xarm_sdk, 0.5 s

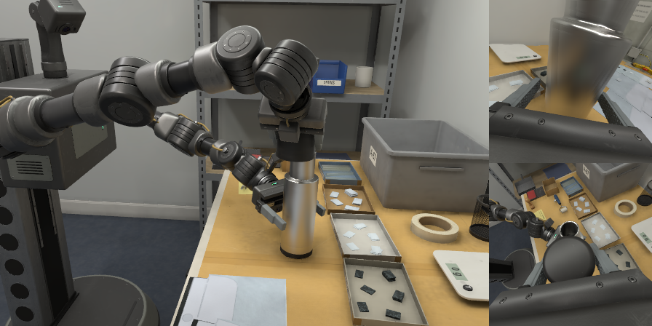R 718 -347 1048, 15 69 -71, 98 -22 0, 71. L 743 -278 847, 62 -76 -21, -77 -63 0, 110. Camera 671 -1083 1275, -7 93 -35, 100 8 2
right.set_servo_cartesian([717.6, -347.0, 1048.0, 179.8, -44.7, 77.5])
right.set_gripper_position(552)
left.set_servo_cartesian([742.8, -277.7, 847.3, 179.5, -78.1, -50.1])
left.set_gripper_position(850)

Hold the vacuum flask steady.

right.set_servo_cartesian([718.1, -346.4, 1047.1, 180.2, -45.1, 77.3])
right.set_gripper_position(443)
left.set_servo_cartesian([743.2, -277.1, 847.1, 179.4, -78.1, -49.9])
left.set_gripper_position(443)
